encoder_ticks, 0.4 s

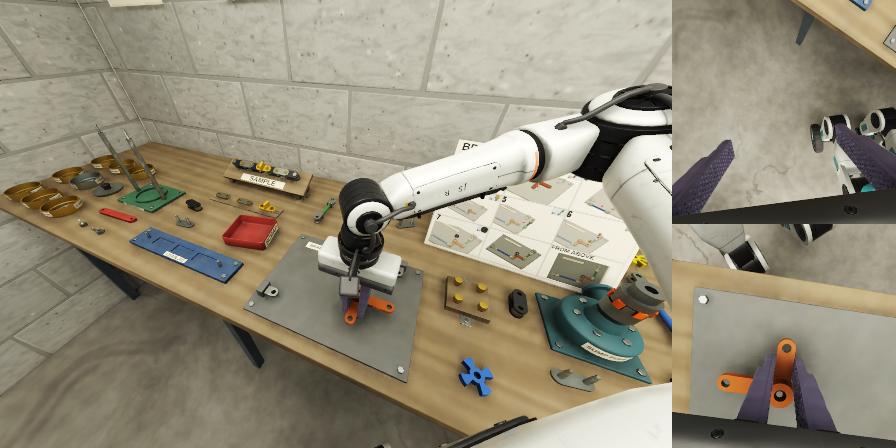R joints 106 37 -113 120 -85 73 -60, 372 -132 828, 0 0 -100, 64 77 0, 21. L joints 139 75 -105 110 114 -115 39, 340 380 1056, 0 0 -100, 0 -100 0, 128. Torso joints 285. Base. Camera 151 -25 1263, 73 -22 -65, -29 -96 0
3256,2464,767,3412,1080,2875,1365,21,3625,2899,849,3302,3343,740,2493,128,285,0,0,2048

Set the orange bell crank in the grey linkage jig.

3252,2460,766,3411,1076,2873,1369,0,3625,2899,849,3302,3343,740,2493,128,285,0,0,2048
